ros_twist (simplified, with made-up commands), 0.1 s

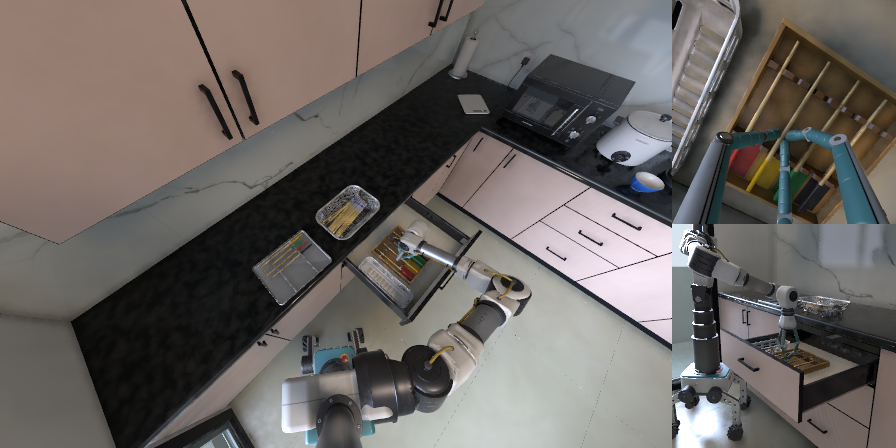R 525 -410 30, -1 0 -100, 62 -78 -1, 4, tips 0 -10 199, 5 5 198, -5 5 198. Base. Camera 124 -18 1161, 49 -5 -87, -12 -99 -1

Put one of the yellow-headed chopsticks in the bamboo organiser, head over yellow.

twist: {linear: {x: 0.000, y: 0.000, z: 0.000}, angular: {x: 0.00, y: -0.03, z: 0.00}}
gripper: {position: 0.000}
thumb: {thumb_x: 0.000, thumb_y: 0.000, thumb_z: 0.000}
index: {index_x: 0.000, index_y: 0.000, index_z: 0.000}
middle: {middle_x: 0.000, middle_y: 0.000, middle_z: 0.000}
cmd_vel: {linear: {x: 0.000, y: 0.000}, angular: {z: 0.00}}
